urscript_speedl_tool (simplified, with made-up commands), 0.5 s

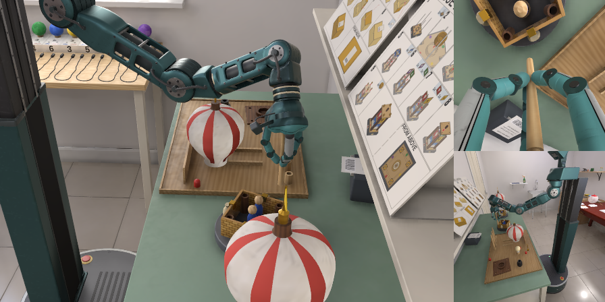R 138 665 991, 0 100 2, -14 -2 99, 5, tips 0 -9 151, 10 6 152, -11 6 151. Base. Camera 838, 0 54 84, 100 -1 0

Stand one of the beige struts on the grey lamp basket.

speedl(in_tool([0.099, -0.204, -0.021, -0.03, 0.01, -0.17]), a=5)
rq_move(236)
set_thumb([0.000, 0.000, 0.000])
set_index([0.000, 0.000, 0.000])
set_middle([0.000, 0.000, 0.000])
set_base([0.000, 0.000, 0.000])
